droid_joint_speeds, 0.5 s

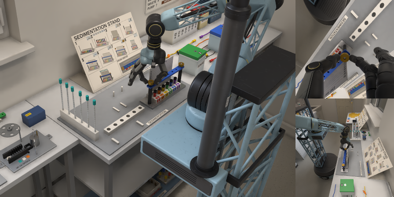R joints 85 63 79 132 -75 65 2, 485 -202 937, -1 1 -100, 79 61 0, 25, tips 0 -25 176, 30 95 176, 0 23 178, -30 95 176. Torso joints 543. Camera -419 969 1952, 49 -63 -60, -76 -65 6

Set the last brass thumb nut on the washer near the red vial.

[-0.03, -0.17, -0.12, 0.00, 0.09, -0.19, 1.43, 0.93, 0.000, 0.000, 0.000, 0.000, 0.000, 0.000, 0.000, -0.003, -0.001, 0.000, 0.000, 0.000, -0.001]
